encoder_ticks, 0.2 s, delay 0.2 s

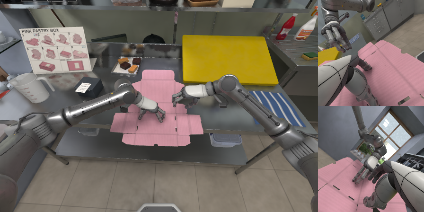R joints 32 43 -29 108 92 -61 -46, 594 -111 954, 12 36 -92, 4 93 37, 49, tips 13 18 134, 26 83 135, 6 84 135, -10 44 71. L joints 46 38 -56 103 76 -62 -30, 572 45 866, 1 0 -100, 2 100 0, 104, tips 9 10 133, 25 -107 136, 7 -112 133, -11 -43 71. Torso joints 782. Base. Head 0 49. Camera 130 1 1478, 66 0 -75, 0 -100 0
2414,2536,1721,3280,3091,1352,1522,49,13,18,134,26,83,135,6,84,135,-10,44,71,2572,2477,1416,3223,2918,1344,1702,104,9,10,133,25,-107,136,7,-112,133,-11,-43,71,782,0,0,2048,2049,2602

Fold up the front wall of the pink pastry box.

2379,2551,1683,3397,2872,1385,1824,49,14,18,134,26,83,135,6,84,135,-11,43,71,2574,2468,1401,3206,2906,1336,1705,104,8,10,133,26,-116,134,7,-113,136,-11,-44,71,780,0,0,2048,2051,2602
